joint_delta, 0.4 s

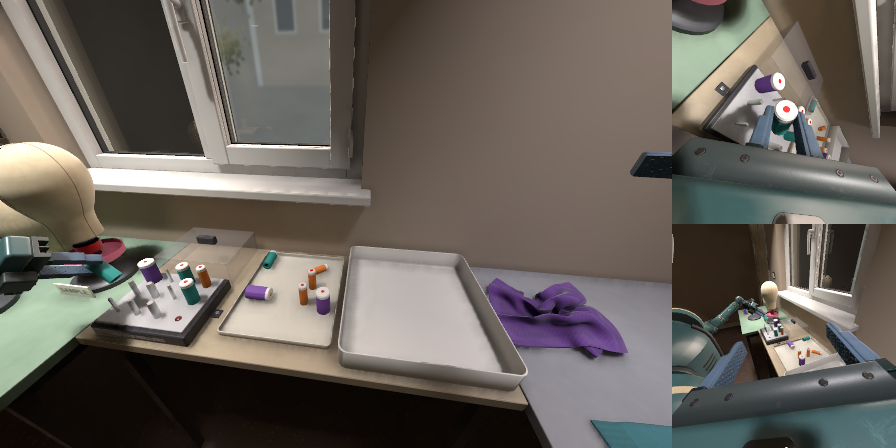R joints 14 52 67 138 -50 83 -4, 235 -274 430, 58 81 -7, 81 -57 17, 110. L joints 27 57 7 80 -92 76 13, 547 480 175, 68 -44 -59, 9 -75 66, 28. Torso joints 319. Base. Camera 119 -9 492, 86 -9 -50, -10 -99 0

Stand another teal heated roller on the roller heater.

L496506495505500491321472 B500500500
